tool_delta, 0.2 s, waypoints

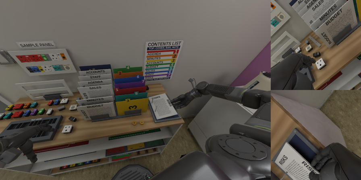R 285 530 451, -95 27 -14, 23 95 23, 14, tips 15 32 124, 21 62 126, 4 61 125, -13 61 121, -28 64 109. L -393 436 135, 0 100 0, 8 0 -100, 96, tips 15 12 123, 21 -106 124, 4 -106 125, -13 -107 122, -28 -104 102. Base. Camera 580, 0 67 74, 100 -1 0

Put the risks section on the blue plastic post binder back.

R501501485500500500499t500500500i500498500m500500500r500500500l500500500 L500500500 B500500500
